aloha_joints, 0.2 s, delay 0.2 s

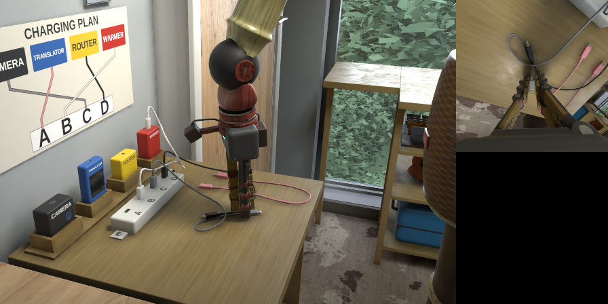R joints -31 59 1 96 -9 31 -166, 548 290 23, -5 -12 -99, 43 -90 9, 12. Torso joints 315. Base. Camera 377 1036 457, 24 -89 -39, -96 -26 1
[-0.548, 1.025, 0.016, 1.670, -0.160, 0.535, -2.892, 0.09, 0.315, 0.000, 0.000, 0.000]

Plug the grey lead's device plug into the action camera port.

[-0.633, 0.920, 0.056, 1.756, -0.480, 0.365, -2.577, 0.00, 0.315, 0.000, 0.000, 0.000]
